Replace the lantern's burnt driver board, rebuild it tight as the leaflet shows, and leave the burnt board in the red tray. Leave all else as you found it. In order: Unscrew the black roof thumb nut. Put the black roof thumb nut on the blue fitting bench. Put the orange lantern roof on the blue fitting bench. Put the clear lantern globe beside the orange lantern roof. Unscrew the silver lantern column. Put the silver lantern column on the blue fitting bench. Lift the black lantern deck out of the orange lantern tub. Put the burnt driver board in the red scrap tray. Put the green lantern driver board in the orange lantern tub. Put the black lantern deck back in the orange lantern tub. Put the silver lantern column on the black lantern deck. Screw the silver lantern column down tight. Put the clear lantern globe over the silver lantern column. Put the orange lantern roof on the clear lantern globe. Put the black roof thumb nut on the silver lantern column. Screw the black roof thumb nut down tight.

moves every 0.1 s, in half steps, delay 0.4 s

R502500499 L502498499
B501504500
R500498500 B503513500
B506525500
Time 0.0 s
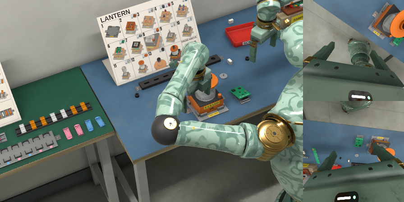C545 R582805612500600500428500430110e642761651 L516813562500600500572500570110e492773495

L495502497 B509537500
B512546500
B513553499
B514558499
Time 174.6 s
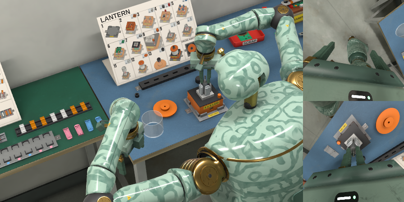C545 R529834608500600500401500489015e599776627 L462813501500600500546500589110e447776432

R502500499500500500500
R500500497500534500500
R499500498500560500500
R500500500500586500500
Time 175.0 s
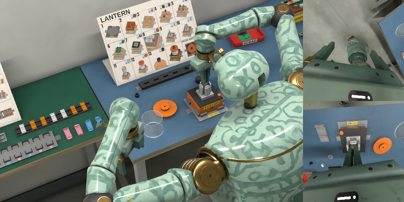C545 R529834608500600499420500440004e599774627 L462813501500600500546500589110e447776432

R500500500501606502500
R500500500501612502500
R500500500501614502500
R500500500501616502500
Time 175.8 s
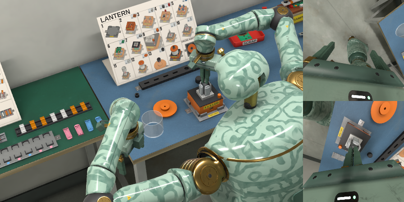C545 R529834608500600500421500562005e599779628 L462813501500600500546500589110e447776432

R500500500500614500500
R500500500500614500500
R502500499501614502500
R502500499500616500500
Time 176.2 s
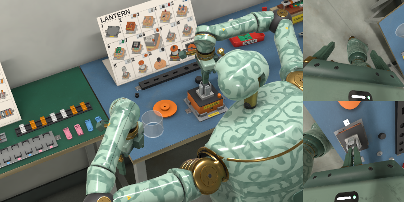C545 R529834608500600500496500600005e599783629 L462813501500600500546500589110e447776432

R500500500500614500500
R500500500502614499500
R500500500500616500500
R502500499500616500500
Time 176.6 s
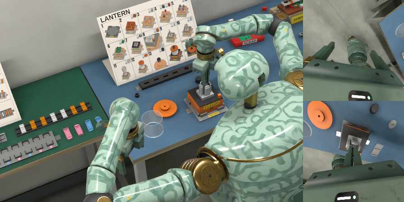C545 R529834608500600500575500566005e598787629 L462813501500600500546500589110e447776432

R500500500500616500500
R500500500500614500500
R500500500500614500500
R499500498500614500500
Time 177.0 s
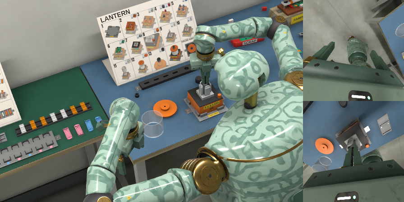C545 R529834608501600500600499495005e597790629 L462813501500600500546500589110e447776432

R499500498500610500500
R500500500500594500500
R500500500500574500500
R500500500500542500500
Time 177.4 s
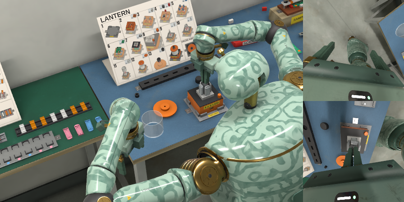C545 R529834608501600500560499420005e596795629 L462813501500600500546500589110e447776432

hold
R500500500500502500500
hold
hold
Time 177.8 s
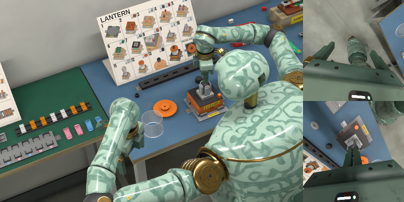C545 R529834608501600500500500400005e595799629 L462813501500600500546500589110e447776432

R500500500500494500510
R500500500500486500500
R500498500500466500500
R502498499500440500500
R502498499500414500500
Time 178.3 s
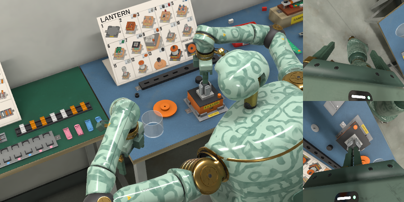C545 R529834608501600499498500400006e595800629 L462813501500600500546500589110e447776432

R502498499500394500500
R502498499500386500500
R500500497500386500500
R500500500500386500500
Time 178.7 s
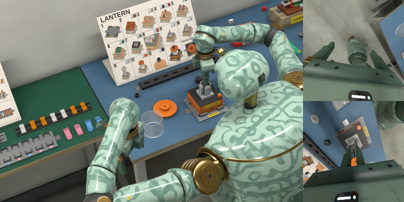C545 R529835608501600500533499406015e596797629 L462813501500600500546500589110e447776432

R500498500500384500500
R500498500500386500500
R502498499500386500500
R502498499500386500500
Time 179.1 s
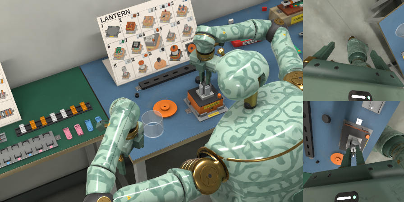C545 R529835608501600500593499463015e597791629 L462813501500600500546500589110e447776432

R500498500500384500500
R500500500500386500500
R502500499500386500500
R502498499500388500500
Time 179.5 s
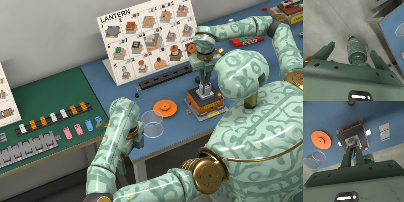C545 R529834608501600500592499538015e598788629 L462813501500600500546500589110e447776432

R500498500500386500500
R500498500500384500500
R502498499500384500500
R502500499500384500500
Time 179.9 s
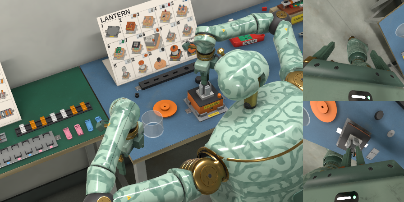C545 R529835608500600501529499596015e598783629 L462813501500600500546500589110e447776432

R502500499500386500500
R502498499499386498500
R499498498500386500500
R500500500500386500500
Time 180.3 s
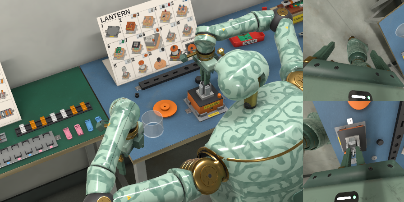C545 R529834608500600500445500583015e599780628 L462813501500600500546500589110e447776432

R502498499500388500500
R502498499500404500500
R500498500500428500486
R500500500500464500500
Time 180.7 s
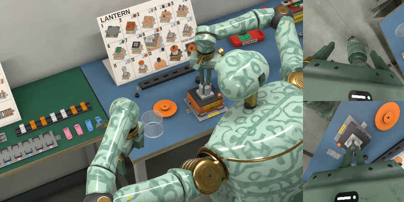C545 R529834608500600500401500511015e599777627 L462813501500600500546500589110e447776432

R502500499500500500500
R500500500500534500500
R500500500500560500500
R500500500500586500500
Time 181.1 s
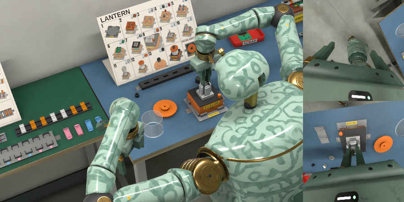C545 R529834608500600499418500443006e599775627 L462813501500600500546500589110e447776432

R500500500500606500500
R500500500500614500500
R500500500501616502500
R500500500501616502500
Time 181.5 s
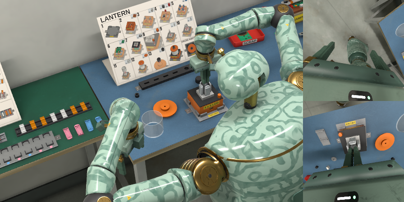C545 R529834608500600500408500461004e599775627 L462813501500600500546500589110e447776432

R500500500500614500500
R500500500500616500500
R502500499501616502500
R502500499501614502500
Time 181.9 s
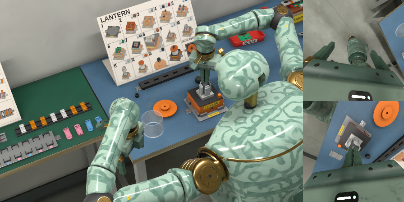C545 R529834608500600500410500543004e599778628 L462813501500600500546500589110e447776432

R500500500501614502500e498510501
R500500500501614502500
R502500499501616502500
R500500500501614502500
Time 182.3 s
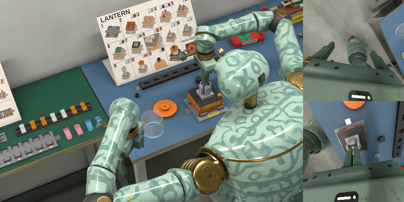C545 R529834608500600500475500597004e599782628 L462813501500600500546500589110e447776432

R502500499500614500500
R500500500500614500500
R500500500500614500500
R500500500500616500500
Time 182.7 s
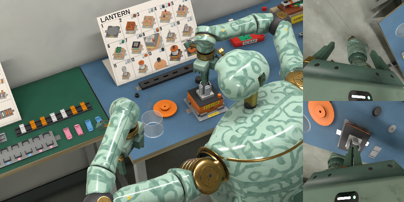C545 R529834608500600500567500574004e598786629 L462813501500600500546500589110e447776432

R500500500500614500500
R500500500500614500500
R499500498500616500500
R499500498500616500500
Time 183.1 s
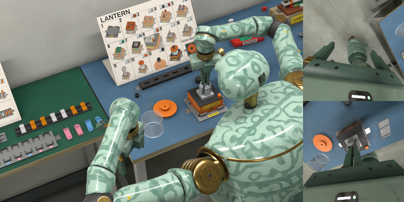C545 R529835608500600500600500496005e597790629 L462813501500600500546500589110e447776432

R500500500500612500500
R500500500500594500500
R500500500500574500500
R499500498500540500500
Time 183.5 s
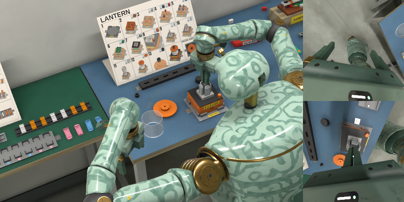C545 R529835608501600500569499428005e597794629 L462813501500600500546500589110e447776432

R499500498500514500500
hold
R500500500
R500500500500498500526
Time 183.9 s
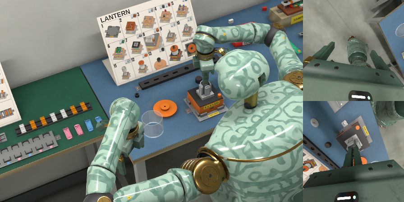C545 R529835608501600500504500400005e595799629 L462813501500600500546500589110e447776432

R500500500500494500500
R500498500500486500500
R502498499500464500500
R502500499500440500500
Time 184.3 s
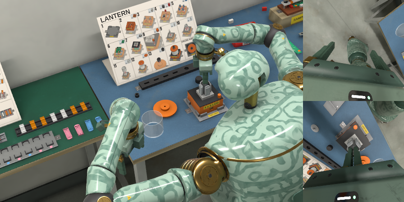C545 R529835608501600500497500400004e595799629 L462813501500600500546500589110e447776432

R502500499500414500500
R502500499500396500500
R502500499500386500500
R500500500500386500500
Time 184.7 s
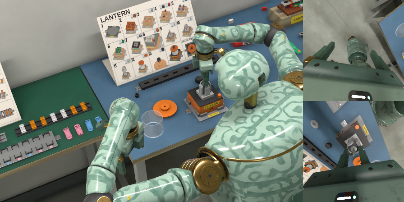C545 R529835608501600500512500401031e595798629 L462813501500600500546500589110e447776432

R500498500500386500500
R500498500500386500500
R502500499500384500500
R502500499500384500500
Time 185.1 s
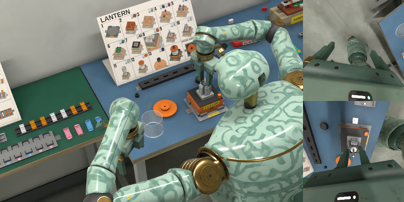C545 R529835608501600500576499435031e597793629 L462813501500600500546500589110e447776432

R500500500500386500500
R500498500500386500500
R502498499500386500500
R502500499500386500500
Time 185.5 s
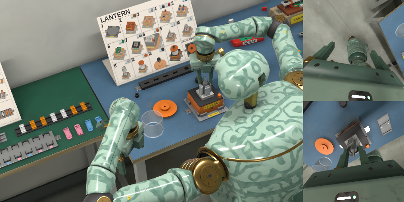C545 R529835608501600500598499518031e598788629 L462813501500600500546500589110e447776432

R500500500500384500500
R500500500500384500500
R502500499500384500500
R502498499500386500500
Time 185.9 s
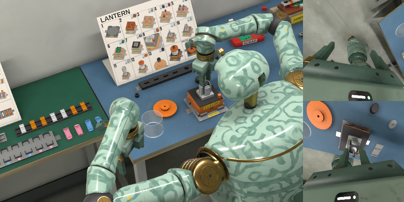C545 R529835608500600501550499587031e598784629 L462813501500600500546500589110e447776432

R502500499500386500500
R500500500500386500500
R500500500500384500500
R502498499499386498500
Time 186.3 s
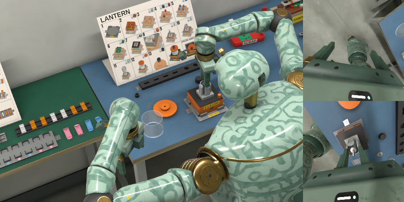C545 R529835608500600501464499593031e599781628 L462813501500600500546500589110e447776432

R500498497500386500500
R500500500500388500500
R500500500500406500500
R502500499500428500481
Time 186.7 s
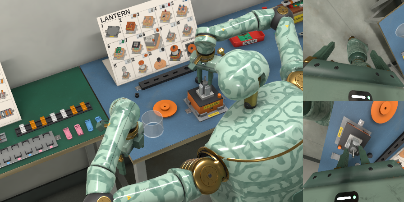C545 R529836608500600500405500532031e599778628 L462813501500600500546500589110e447776432

R502498499500464500500
R502500499500498500500
R500498500500532500500
R500498500502562499500
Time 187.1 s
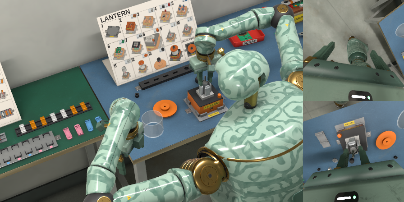C545 R529836608500600499411500453031e599775627 L462813501500600500546500589110e447776432

R500498500502588499490
R500498500500606500500
R502500499500612500500
R502500499500614500500
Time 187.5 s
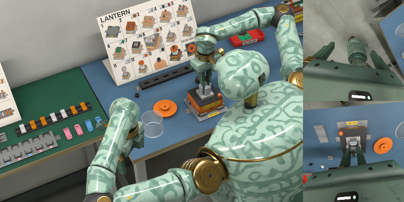C545 R529836608500600499414499449019e599775627 L462813501500600500546500589110e447776432

R500498500500616500500
R500498500500614500500
R502498499500614500500
R502498499500614500500
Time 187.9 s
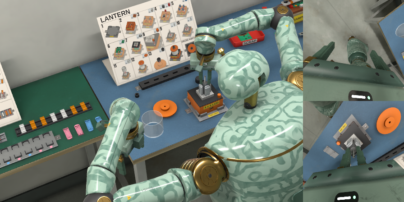C545 R529836608500600500405500532018e599779628 L462813501500600500546500589110e447776432

R500498500500616500500
R500498500500616500500
R502498499501616502500
R502498499501614502500
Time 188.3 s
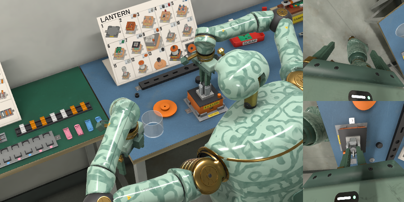C545 R529836608500600501464500593018e599782628 L462813501500600500546500589110e447776432

R500498500500614500500
R500498500500614500500
R502498499501614502500
R502498499501616502500
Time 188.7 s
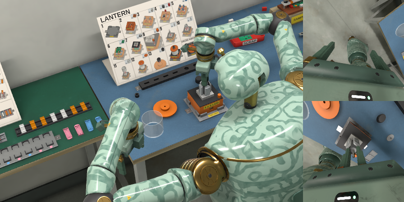C545 R529836608500600501550499587018e598786629 L462813501500600500546500589110e447776432

R500498500498614501500e498514501
R499498498498614501500
R500498500501614502500
R500498500501614502500
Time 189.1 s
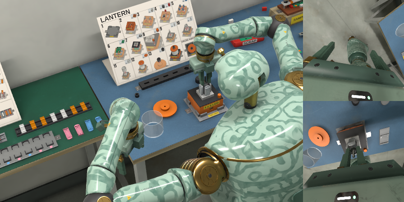C545 R529836608501600501596499528018e598789629 L462813501500600500546500589110e447776432

R500500500501616502500
R499500498500614500500
R499500498500596500500
R500500500500576500500
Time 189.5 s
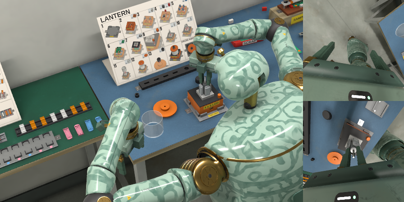C545 R529836608501600500577499436019e597794629 L462813501500600500546500589110e447777432

R500500500500542500500
hold
hold
R503500500501496502512
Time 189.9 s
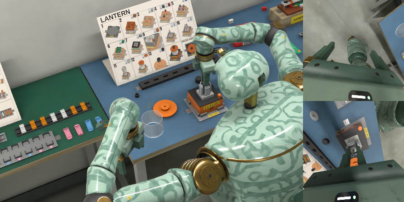C545 R529836608501600500511500401018e595799629 L462813501500600500546500589110e447777432

R503500500501488502500
R500498500500470500500
R499498498499450498500
R502500499500428500500
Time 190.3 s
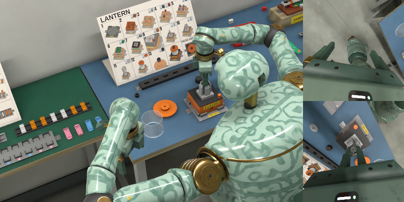C545 R529836608501600500499500400024e596799629 L462813501500600500546500589110e447777432

R502500499500414500500
R502498499500422500500
R500498500500440500481
hold
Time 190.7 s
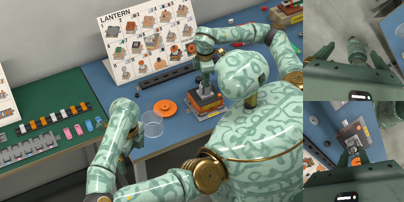C545 R529836608501600500520500402030e596798629 L462813501500600500546500589110e447777432

R500498500500500500500
R500498500500528500500
R500498500500552500500
R500498500500574500500
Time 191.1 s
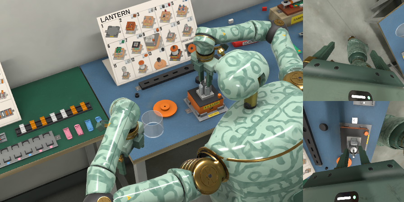C545 R529836608501600500572499430019e597794629 L462813501500600500546500589110e447777432

R500498500501586502490
R500500500501578502500
R500500500500562500500
R499500498500536500500
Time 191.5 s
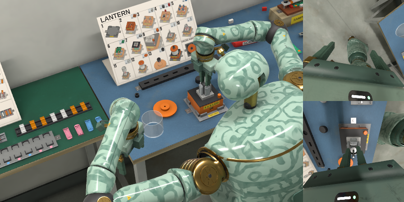C545 R529836608501600500550499413019e596796629 L462813501500600500546500589110e447777432

R500500500
hold
hold
R500500500500496500512
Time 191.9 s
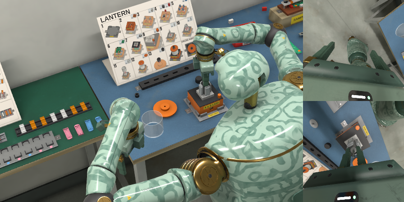C545 R529836608501600500503500400018e596799629 L462813501500600500546500589110e447777432

R500500500500488500500
R500498500500468500500
R502498499500446500500
R502500499500424500500
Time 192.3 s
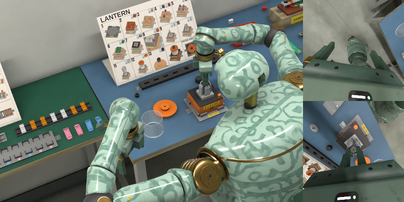C545 R529836608501600500498500400018e595799629 L462813501500600500546500589110e447777432

R502498499500408500500
R502498499500400500500
R502498499500400500500
R500498500500400500500
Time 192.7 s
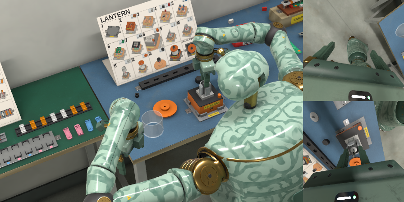C545 R529836608501600500529500404030e596797629 L462813501500600500546500589110e447777432

R500498500500400500500
R500500500500400500500
R502500499500404500500
R502498499500418500500
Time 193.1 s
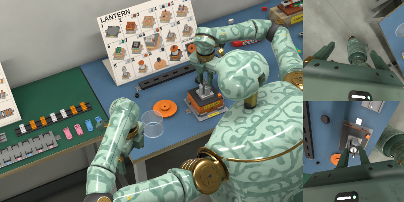C545 R529836608501600500587500450030e597793629 L462813501500600500546500589110e447777432

R500498500500438500481
R500498500500468500500
R502498499500500500500
R502500499500530500500
